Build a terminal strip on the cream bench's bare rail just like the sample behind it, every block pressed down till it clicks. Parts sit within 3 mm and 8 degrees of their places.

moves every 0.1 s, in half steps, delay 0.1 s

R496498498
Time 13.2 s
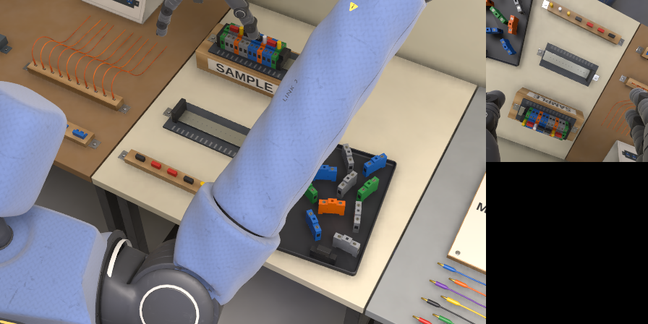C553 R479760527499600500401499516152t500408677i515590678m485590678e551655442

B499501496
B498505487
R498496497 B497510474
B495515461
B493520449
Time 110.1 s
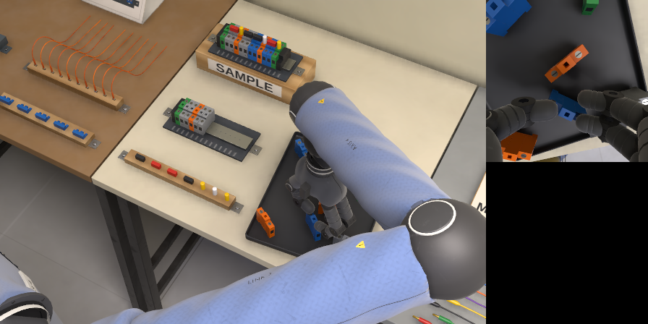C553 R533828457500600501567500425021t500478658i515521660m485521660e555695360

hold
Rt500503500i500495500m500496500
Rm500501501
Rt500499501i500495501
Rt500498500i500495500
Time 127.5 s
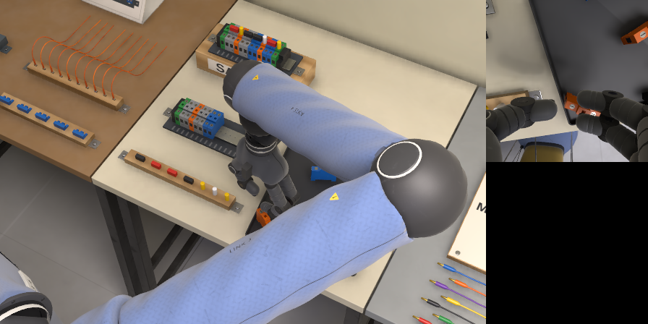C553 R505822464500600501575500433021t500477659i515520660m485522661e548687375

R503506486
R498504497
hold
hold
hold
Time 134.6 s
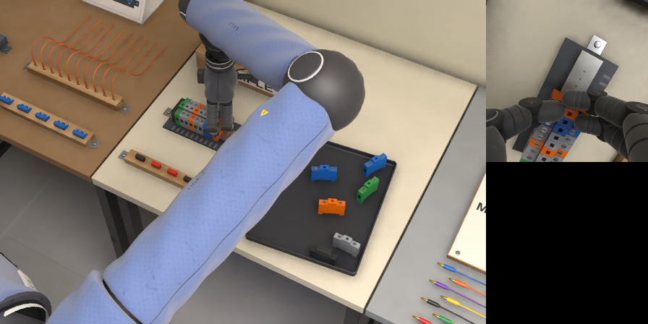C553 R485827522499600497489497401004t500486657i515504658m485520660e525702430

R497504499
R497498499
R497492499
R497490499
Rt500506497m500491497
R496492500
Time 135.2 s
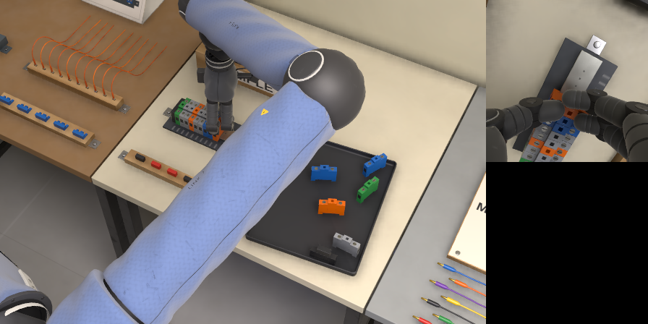C553 R485827522499600497489497401003t500486659i515504658m485519661e525701429

hold
hold
R497482499t500503498m500495498
R503472498500502500500t500500499m500500499
R521472491500504500500t500498500i500502500m500502500
R544482483500508500500t500492501i500513501m500508500
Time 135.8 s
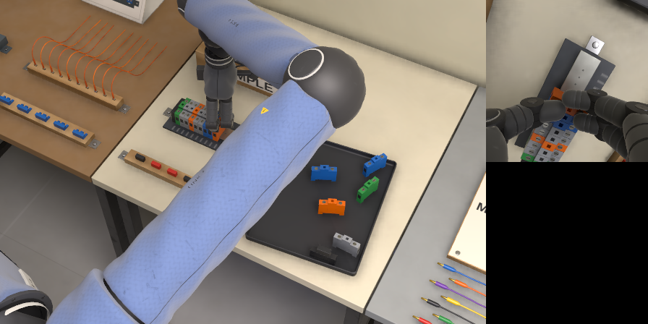C553 R485825522500600497489497401002t500487658i515504658m485518662e525699428

R574492474502512499500t500491501i500516502
R594496465502516499500t500494500m500502499e544502446
R605498461500518500500i500507501m500498499e544504443
R607498460500520500500m500497499e542506444
R607498462501518497500
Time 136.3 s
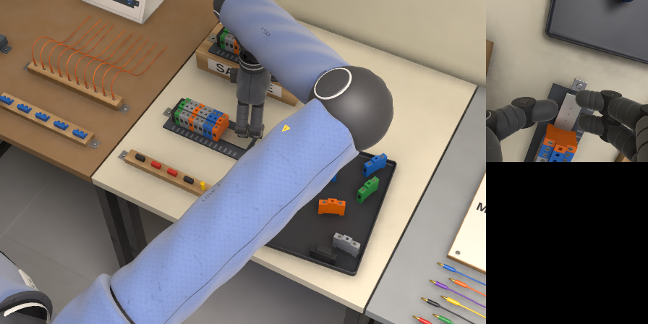C553 R505822515499600498477498403021t500478659i515519660m485523661e534699416

R608498461501518497500
R608496461501518497500
R610498460502520499500
R607498462502520499500
R608498461500520500500e523510459
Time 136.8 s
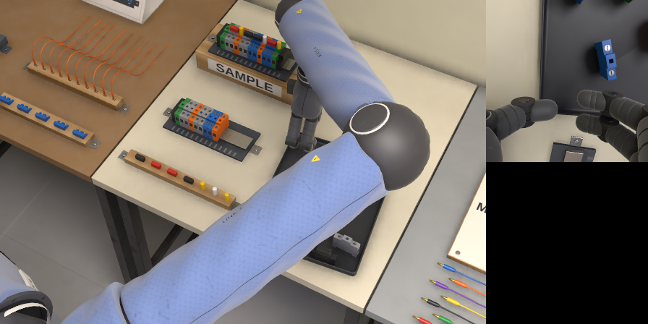C553 R534822505500600499461499408021t500478659i515521660m485522660e544701401

R605496463499518498500
R602496463501518497500
R592496465501516497500
R576498470501512497500
R544502483501508497500
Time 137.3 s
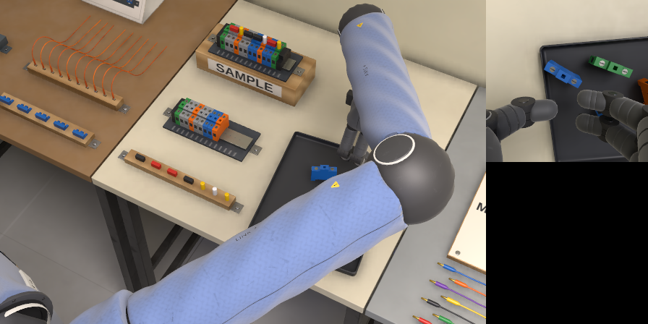C553 R562822495499600500446499416021t500478659i515521660m485522660e550703390

R519506493
hold
R498500501
R497498499500500500500
R497498499
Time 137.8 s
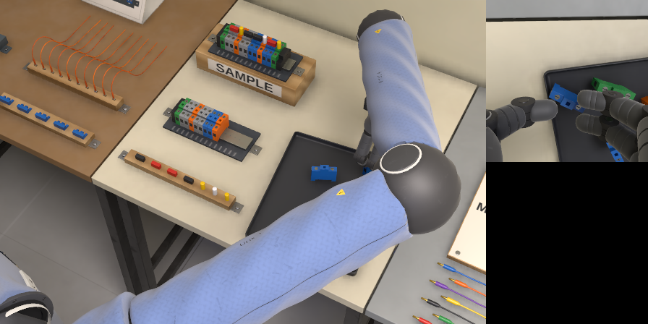C553 R568823493500600500443500418021t500478659i515521660m485522660e551704388

hold
R497504499
R499510498
R499516498
R499516498
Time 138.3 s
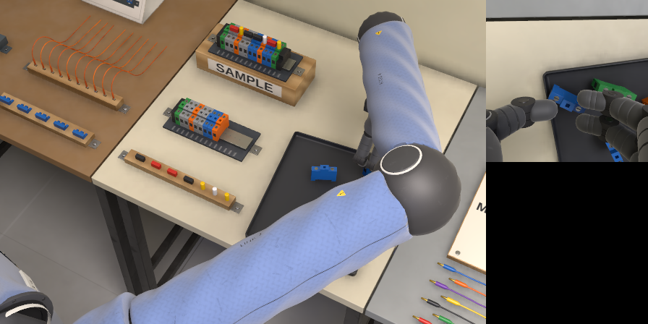C553 R569824492500600500443500418021t500478659i515521660m485522660e552705388

R499514498
R497510499
R497506499
hold
R497502499
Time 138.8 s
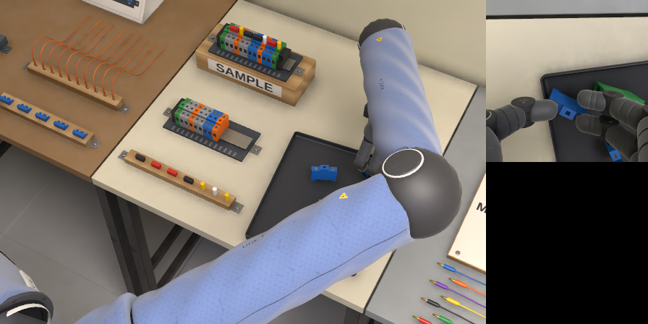C553 R569828492500600500443500418021t500478658i515521660m485521660e552707388

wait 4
Rt500501501i500499500m500499501
Rt500504500i500495500m500495500
hold
Rt500504500i500495500m500495500
Ri500495500m500496500
Rt500503500i500495500m500501500
